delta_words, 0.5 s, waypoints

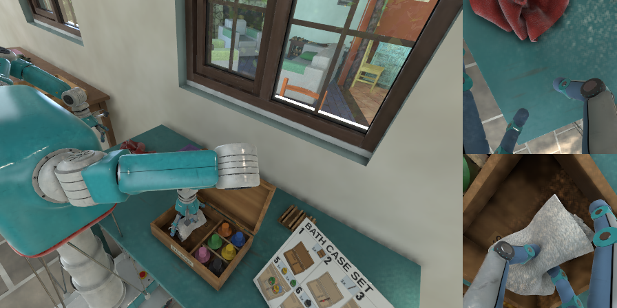R -94 734 522, 0 100 1, -80 -1 60, 10, tips 0 -9 120, 75 0 122, 0 15 120, -84 0 118. L -581 673 891, 23 97 -11, 97 -24 -10, 45, tips 0 29 123, 96 0 108, 0 -29 124, -96 0 109. Base. Camera 811, 6 61 79, 100 -10 0

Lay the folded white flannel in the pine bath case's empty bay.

R down 14 tipaway 0 close 10t500516489i500500500m500476484r499500499 L right 0 open 1t500500500i500500500m500500500r500500500 B500500500
